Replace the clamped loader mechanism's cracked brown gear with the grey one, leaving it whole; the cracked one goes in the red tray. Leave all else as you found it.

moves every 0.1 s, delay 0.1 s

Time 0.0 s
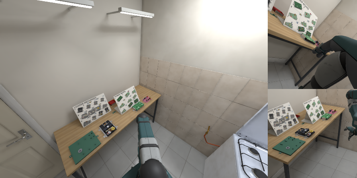C533 R514737347495588547502453588096t515488623i521606624m504606625e518641360 E466533

hold
E509504
E533514
E566528
E600543
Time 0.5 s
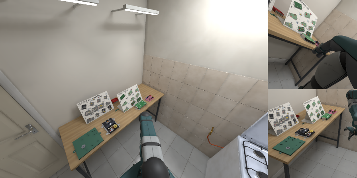C535 R522737347499588548508453588096t515488623i521606624m504606625e527641359 E470535

E626554
E638559
E635557
E616550
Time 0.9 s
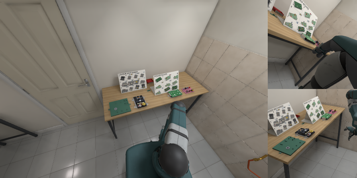C547 R578732323522588542550453573096t515488623i521606624m504606625e588636331 E499547

E585536
hold
hold
hold
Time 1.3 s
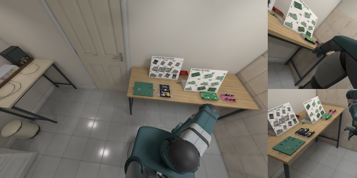C556 R605729293535588532572453551096t515488623i521606624m504606625e618633297 E520556

hold
hold
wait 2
B502500499
B509500493
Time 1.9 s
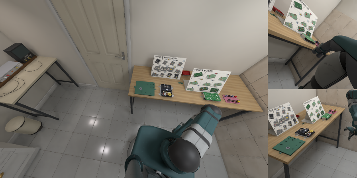C556 R606729291536588531573453550096t515488623i521606624m504606625e618633296 E520556

B521500483
B534499472
B545498463
B554498456
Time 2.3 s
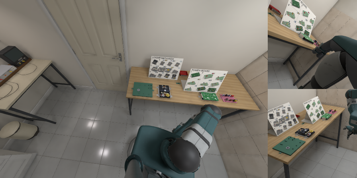C556 R606729292536588531573452550096t515488623i521606624m504606625e619633296 E520556

R501500500 B560497452
B565497448
B567497447
B566497448
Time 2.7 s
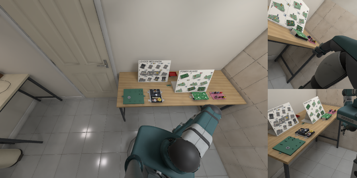C556 R606729291536588531573453550096t515488623i521606624m504606625e619633296 E520556

B562497449
B556497454
B548498462
B537499472
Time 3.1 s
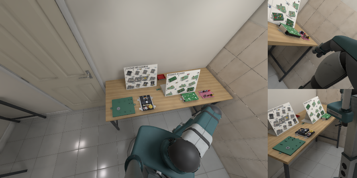C556 R606729291536588531573453550096t515488623i521606624m504606625e619633295 E520556

B526499481
B513499489
hold
hold
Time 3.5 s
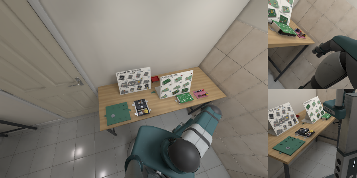C556 R606729291536588531573453550096t515488623i521606624m504606625e618633295 E520556

hold
hold
B500500500
Rm500497500
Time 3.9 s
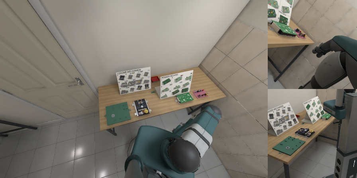C556 R606729291536588531573453550096t515488623i521606624m504606625e619633295 E520556

Ri498500500m500480498
Ri496500500m500453483
Ri495500500m502444459
Rm502460454
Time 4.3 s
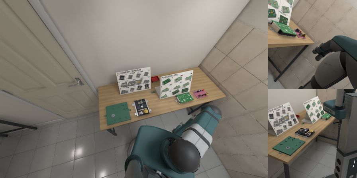C556 R606729291536588531573453550091t515488623i519606624m504583622e619633295 E520556

Ri498500500m502484467
hold
Rm500499495
Rt500502501i499498501
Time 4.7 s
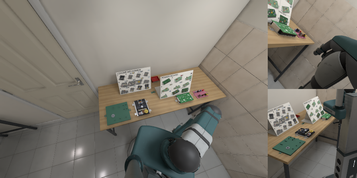C556 R606729291536588531573453550072t515488623i516605624m506544576e619633295 E520556

R491497506499496502500t500505501i499496501
R479494515497490504500t500507501i500494501
R471491521495485505500t500513501i500486499
R469491522494484505500t500512501i500487497
